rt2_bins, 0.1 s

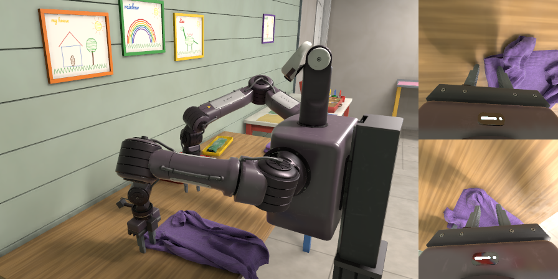R 504 -90 910, -1 0 -100, -70 -71 0, 36. L 525 151 795, 0 -10 -100, 0 -100 10, 40. Base. Camera -161 885 1486, 49 -81 -31, -86 -52 0

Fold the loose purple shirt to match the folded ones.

0 128 128 128 128 128 128 172 128 128 128 128 128 128 168 128 128 128
